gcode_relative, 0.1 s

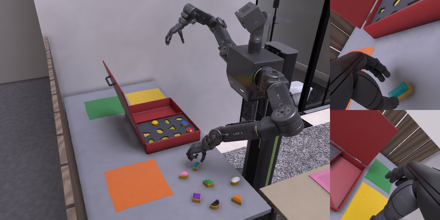R 353 -380 438, 0 0 -100, 100 0 0, 81, tips 13 -10 103, 18 89 104, 3 89 105, -11 90 102, -24 88 86. L 443 247 57, 0 0 -100, -79 62 0, 36, tips 12 -15 104, 20 -63 105, 5 -63 105, -8 -34 56, -18 -33 50. Base. Camera 861 1223 951, -22 -83 -51, -96 27 -2

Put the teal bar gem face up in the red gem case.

T2 G91 G1 X0.1 Y0.7 Z-11.3 A0.0 B0.0 C-0.5 S35.6
